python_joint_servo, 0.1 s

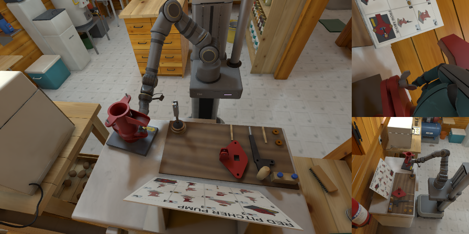R joints 96 40 48 119 -64 -21 -10, 444 -310 96, 40 -32 -86, 92 16 37, 52, tips 13 -4 105, 12 86 105, 5 36 63. Torso joints 581. Base. Camera 880 -30 722, -61 -15 -78, -13 99 -9
arm.servo_j([1.671, 0.691, 0.837, 2.077, -1.124, -0.375, -0.174])
arm.gripper.move(0.052)
arm.move_thumb(0.013, -0.004, 0.105)
arm.move_index(0.012, 0.086, 0.105)
arm.move_middle(0.005, 0.036, 0.063)
torso.move(0.581)
base.move(0.000, 0.000, 0.000)

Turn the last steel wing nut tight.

arm.servo_j([1.697, 0.692, 0.843, 2.080, -1.162, -0.375, -0.148])
arm.gripper.move(0.049)
arm.move_thumb(0.013, -0.004, 0.104)
arm.move_index(0.010, 0.079, 0.106)
arm.move_middle(0.005, 0.036, 0.062)
